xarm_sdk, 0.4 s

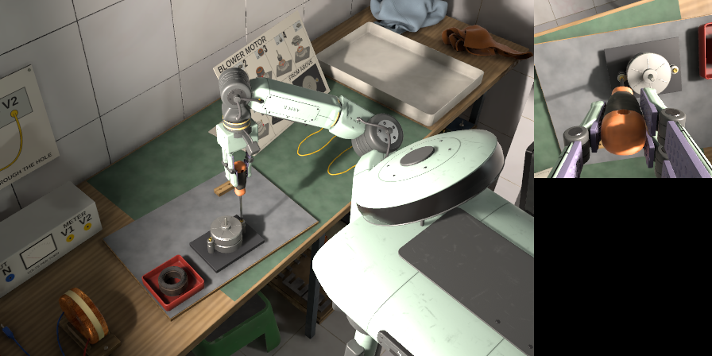R 629 10 1096, -4 2 -100, 17 99 1, 31. Base. Camera -247 676 2148, 54 -47 -70, -65 -76 0
arm.set_servo_cartesian([629.0, 10.4, 1096.2, 179.3, -2.4, 170.2])
arm.set_gripper_position(220)
base.move(0.0, 0.0, 0.0)

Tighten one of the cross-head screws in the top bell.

arm.set_servo_cartesian([628.3, 9.6, 1092.5, 178.9, -2.3, 126.8])
arm.set_gripper_position(0)
